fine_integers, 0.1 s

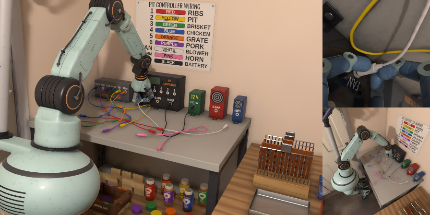R 596 34 33, 37 17 -91, -40 92 1, 8, tips 0 -16 135, 5 8 130, -8 6 132. Base. Camera -883 -749 529, 87 39 -30, 42 -91 4
59566,3395,3275,-5550,26699,1330,766,0,-1597,13545,475,828,12976,-794,605,13222,0,0,0

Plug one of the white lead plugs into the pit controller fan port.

60579,3416,3690,-5614,26546,1247,0,0,-26,12431,-453,-205,12236,475,-235,12102,-7,-6,-1
